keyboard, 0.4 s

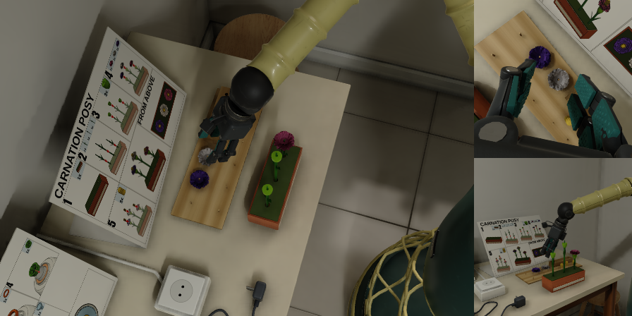R -108 1266 581, -40 91 -12, -29 -1 96, 56. Base. Camera 1382, -4 92 40, 100 4 0

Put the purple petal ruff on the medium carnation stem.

> a32 f36 s36 q8
